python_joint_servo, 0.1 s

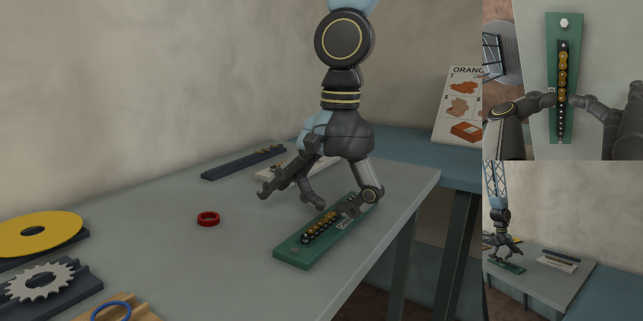R joints 3 36 5 138 -18 6 17, 480 17 897, 0 2 -100, 100 4 0, 18, tips 0 -22 158, 30 120 161, 0 19 160, -30 121 161. Torso joints 606. Camera 221 524 1159, 65 -70 -30, -74 -68 0
arm.servo_j([0.052, 0.620, 0.088, 2.413, -0.313, 0.112, 0.289])
arm.gripper.move(0.018)
arm.move_thumb(0.000, -0.022, 0.158)
arm.move_index(0.030, 0.120, 0.161)
arm.move_middle(0.000, 0.019, 0.160)
arm.move_ring(-0.030, 0.121, 0.161)
torso.move(0.606)

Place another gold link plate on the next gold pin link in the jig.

arm.servo_j([0.116, 0.593, 0.120, 2.376, -0.283, 0.179, 0.291])
arm.gripper.move(0.019)
arm.move_index(0.030, 0.124, 0.158)
arm.move_middle(0.000, 0.020, 0.160)
arm.move_ring(-0.030, 0.125, 0.158)
